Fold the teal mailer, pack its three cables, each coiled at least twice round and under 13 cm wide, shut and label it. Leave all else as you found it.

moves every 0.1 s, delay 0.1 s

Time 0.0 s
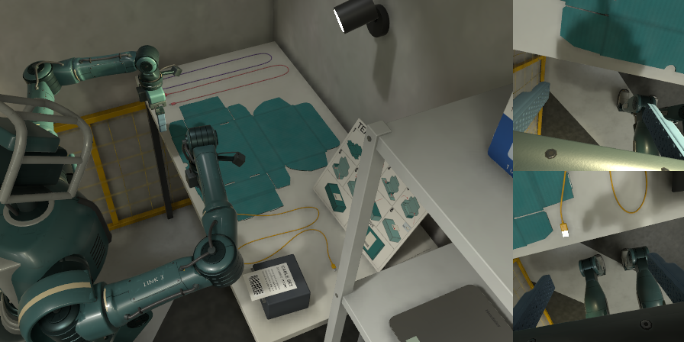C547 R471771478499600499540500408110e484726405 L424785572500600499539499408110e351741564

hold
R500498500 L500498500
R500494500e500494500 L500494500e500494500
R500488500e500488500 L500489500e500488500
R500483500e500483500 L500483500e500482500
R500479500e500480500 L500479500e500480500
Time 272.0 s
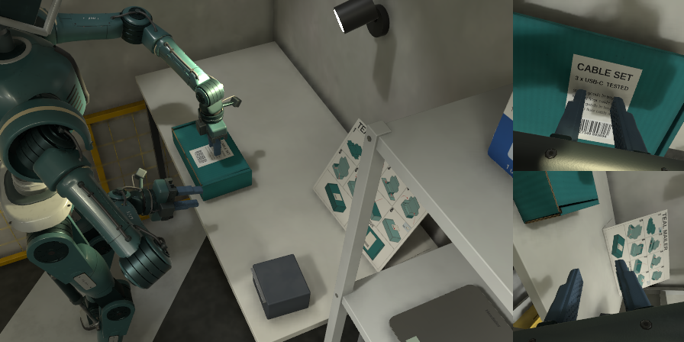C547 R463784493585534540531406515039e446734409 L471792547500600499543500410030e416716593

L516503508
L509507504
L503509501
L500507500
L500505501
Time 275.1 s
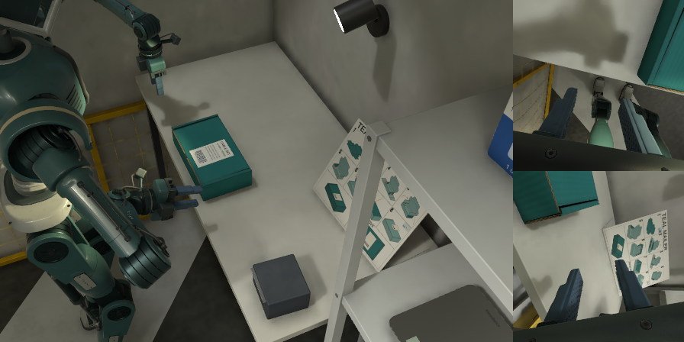C547 R463784493585534540531406515039e446734409 L423771592500600499543499410050e364700635

hold
hold
hold
hold
hold
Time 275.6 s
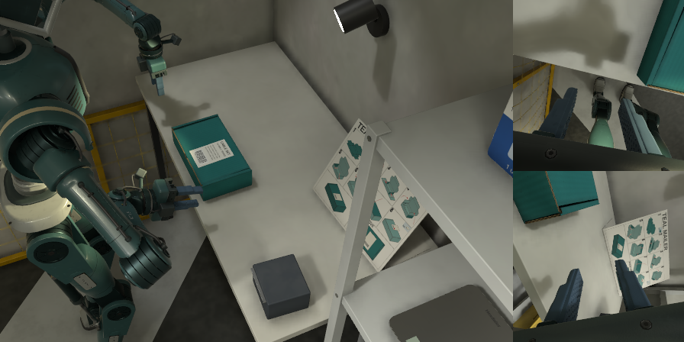C547 R463784493585534540531406515039e446734409 L423771591500600500543500410050e364700635

hold
hold
hold
hold
hold
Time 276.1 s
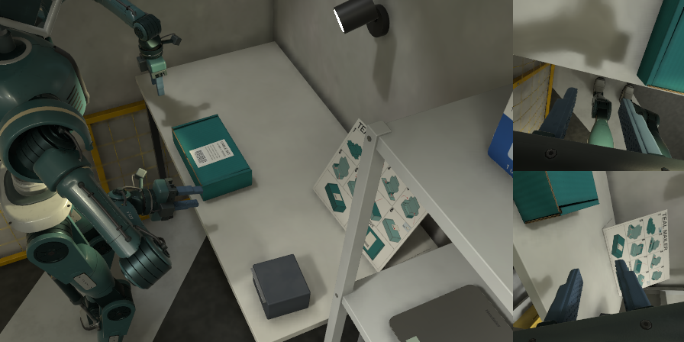C547 R463784493585534540531406515039e446734409 L423771591500600500543500410050e364700635

done
